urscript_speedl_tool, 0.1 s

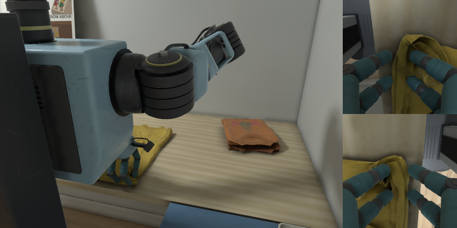R -140 437 598, 0 100 1, -30 1 -95, 20, tips 19 -19 131, 19 17 131, -19 17 131, -19 -17 130. L -261 438 636, 0 100 1, 30 -1 95, 19, tips 19 19 131, 19 -17 131, -19 -17 130, -19 17 130. Base. Camera 465, -1 38 93, 100 2 0

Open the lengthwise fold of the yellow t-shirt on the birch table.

speedl(in_tool([0.001, 0.010, 0.002, -0.08, 0.03, 0.00]), a=5) # right
rq_move(192) # right
set_thumb([0.000, 0.013, 0.003]) # right
set_index([0.000, -0.016, 0.005]) # right
set_middle([0.000, -0.017, -0.001]) # right
set_ring([0.000, 0.021, 0.005]) # right
speedl(in_tool([-0.002, -0.012, 0.001, 0.06, 0.00, 0.00]), a=5) # left
rq_move(190) # left
set_thumb([0.000, -0.011, 0.004]) # left
set_index([0.000, 0.018, 0.006]) # left
set_middle([0.000, 0.013, 0.004]) # left
set_ring([0.000, -0.019, 0.011]) # left
set_base([0.000, 0.000, 0.00])
